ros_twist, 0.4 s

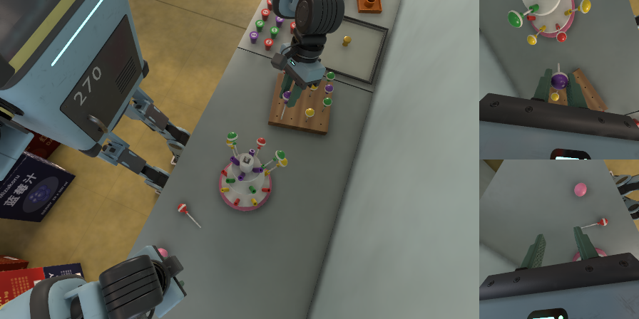R 411 -345 1009, 0 -1 -100, -87 49 0, 50. L 508 145 1035, -2 -33 -94, -75 63 -21, 25. Base. Camera 532 -232 1609, -13 29 -95, 93 37 -1

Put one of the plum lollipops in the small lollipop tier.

right_twist: {linear: {x: 0.000, y: 0.000, z: 0.000}, angular: {x: 0.00, y: 0.00, z: 0.00}}
right_gripper: {position: 0.050}
left_twist: {linear: {x: -0.054, y: -0.192, z: 0.130}, angular: {x: -0.50, y: 0.03, z: 0.00}}
left_gripper: {position: 0.019}
cmd_vel: {linear: {x: 0.000, y: 0.000}, angular: {z: 0.000}}
